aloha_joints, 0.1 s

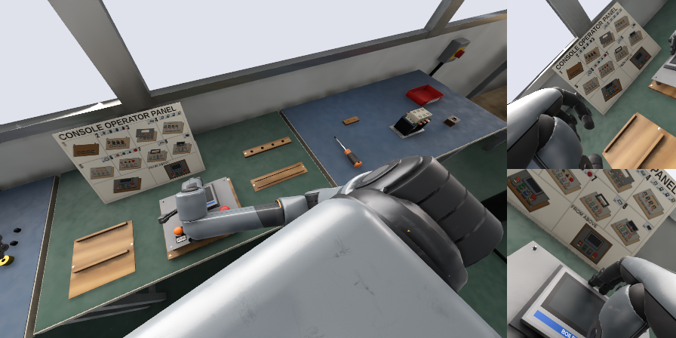R joints 15 20 -62 103 -15 -83 79, 459 -5 74, 1 0 -100, 98 -18 2, 90, tips 17 -6 124, 28 100 125, 6 100 124, -17 100 121. L joints 49 129 -72 138 109 -22 -9, 420 393 291, 0 0 -100, -91 42 0, 19, tips 18 -21 108, 26 -70 109, 6 -44 75, -13 -40 67. Torso joints 824. Base. Head -33 57. Camera 109 -37 715, 45 -29 -84, -54 -84 0
[0.862, 2.259, -1.260, 2.401, 1.898, -0.377, -0.162, 0.20, 0.018, -0.021, 0.108, 0.026, -0.070, 0.109, 0.006, -0.044, 0.075, -0.013, -0.040, 0.067, 0.255, 0.346, -1.089, 1.800, -0.268, -1.455, 1.380, 0.93, 0.017, -0.006, 0.124, 0.028, 0.100, 0.125, 0.006, 0.100, 0.124, -0.017, 0.100, 0.121, 0.824, 0.000, 0.000, 0.000, -0.570, 1.000]

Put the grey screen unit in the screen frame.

[0.861, 2.258, -1.260, 2.401, 1.898, -0.377, -0.162, 0.20, 0.018, -0.022, 0.108, 0.026, -0.070, 0.109, 0.006, -0.044, 0.074, -0.013, -0.040, 0.067, 0.255, 0.347, -1.088, 1.800, -0.268, -1.456, 1.379, 0.98, 0.017, -0.009, 0.124, 0.028, 0.104, 0.124, 0.006, 0.104, 0.124, -0.017, 0.104, 0.121, 0.824, 0.000, 0.000, 0.000, -0.569, 1.000]
